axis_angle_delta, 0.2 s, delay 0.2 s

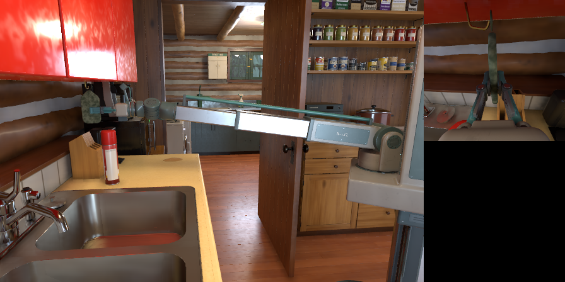R 1070 591 1204, 77 64 0, 64 -77 0, 11. Base. Camera 133 1309 1300, 47 -86 -20, -88 -48 0

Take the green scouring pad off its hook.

position: -3.2 -8.3 -0.1; rotation: -0.60 0.79 -0.14 4.4; gripper: 0.0
base: 0.0 0.0 0.0
